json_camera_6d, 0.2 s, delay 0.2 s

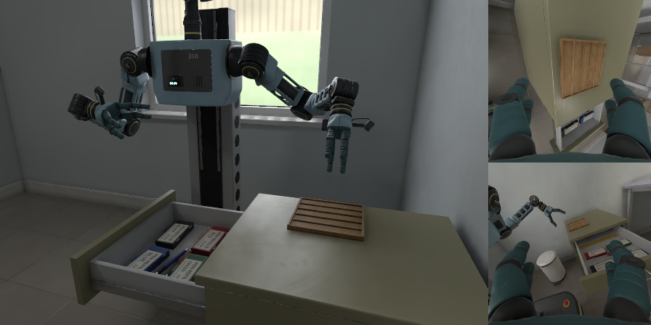R -348 -131 1041, 91 26 -33, -42 55 -72, 112, tips 19 -66 131, 19 66 131, -19 66 131, -19 -66 131. L 252 -2 910, -17 95 -26, -27 -30 -91, 112, tips 19 66 131, 19 -66 131, -19 -66 131, -19 66 131. Camera 377, 0 -96 -29
{"right": {"position": [-0.348, -0.131, 1.041], "rotation": [0.009, -0.791, -0.612, -0.421, 0.552, -0.720], "gripper": 0.112, "thumb": [0.019, -0.066, 0.131], "index": [0.019, 0.066, 0.131], "middle": [-0.019, 0.066, 0.131], "ring": [-0.019, -0.066, 0.131]}, "left": {"position": [0.252, -0.002, 0.910], "rotation": [0.948, 0.089, -0.307, -0.268, -0.305, -0.914], "gripper": 0.112, "thumb": [0.019, 0.066, 0.131], "index": [0.019, -0.066, 0.131], "middle": [-0.019, -0.066, 0.131], "ring": [-0.019, 0.066, 0.131]}}

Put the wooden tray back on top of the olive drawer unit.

{"done": true}
